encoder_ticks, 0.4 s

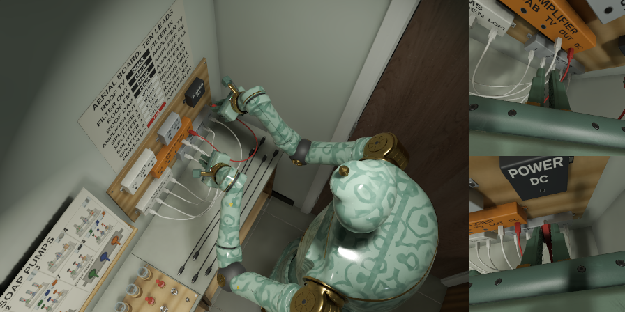R joints 47 -1 -5 106 46 -130 51, 603 -213 388, 70 0 -71, 2 -100 1, 14. L joints 50 5 -50 102 42 -98 105, 558 -40 327, 73 -31 -61, 5 -86 50, 8. Torso joints 396. Base. Camera 171 392 1593, 22 -36 -91, -87 -49 -2
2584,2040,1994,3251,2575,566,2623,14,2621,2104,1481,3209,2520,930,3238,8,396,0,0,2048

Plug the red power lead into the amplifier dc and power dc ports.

2583,2041,1995,3252,2577,568,2621,0,2621,2104,1481,3210,2521,929,3238,9,396,0,0,2048
